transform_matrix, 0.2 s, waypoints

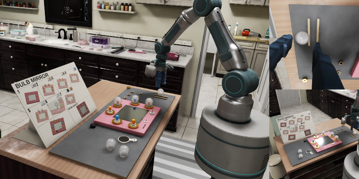R 552 -54 94, 1 1 -100, -15 99 1, 54. Base. Camera -321 1061 609, 65 -67 -37, -70 -71 6
matrix: -0.989 -0.149 0.006 0.552 -0.148 0.989 0.012 -0.054 -0.008 0.011 -1.000 0.094; gripper: 0.054
base: 0.000 0.000 0.000

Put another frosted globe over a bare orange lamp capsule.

matrix: -0.988 -0.157 0.006 0.551 -0.157 0.988 0.004 -0.070 -0.006 0.003 -1.000 0.089
base: 0.000 0.000 -0.001
